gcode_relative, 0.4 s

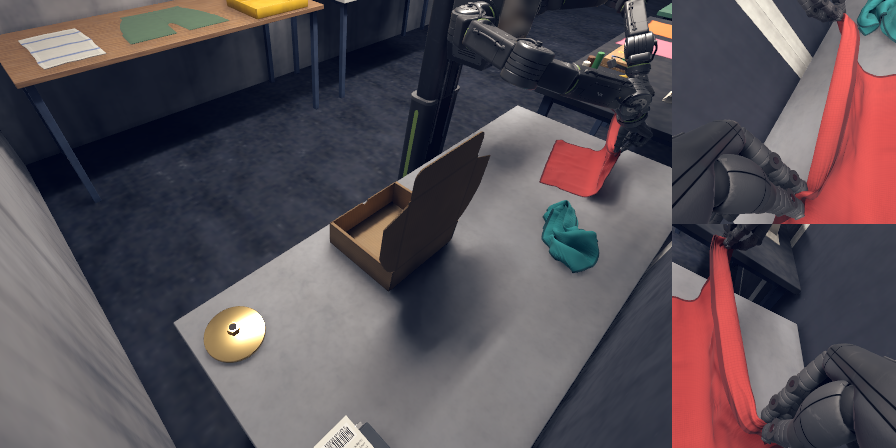R 585 -74 181, -1 0 -100, 50 87 0, 0, tips 12 31 106, 20 40 105, 7 41 106, -9 36 47, -18 35 43. L 519 171 180, -1 0 -100, -87 50 1, 0, tips 11 -32 106, 22 -42 105, 7 -45 106, -8 -36 47, -18 -35 43. Base. Camera 694 -1319 796, -51 48 -71, 68 74 1

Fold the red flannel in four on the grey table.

T1 G91 G1 X47.1 Y12.9 Z-45.5 A0.0 B0.0 C0.0 S0.6
T2 G91 G1 X47.0 Y12.8 Z-45.2
